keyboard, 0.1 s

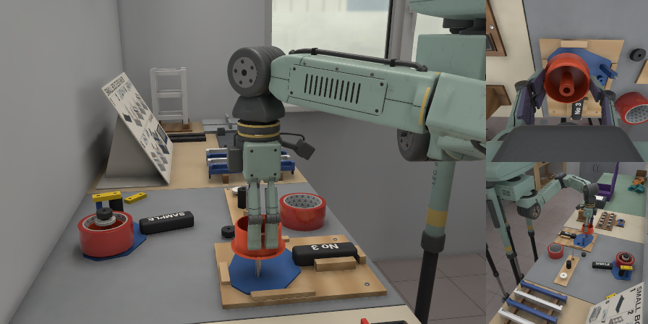R 22 305 625, 0 100 0, -14 0 99, 73. Base. Camera 406, 0 30 95, 100 1 0

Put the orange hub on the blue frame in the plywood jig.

> f3 x9
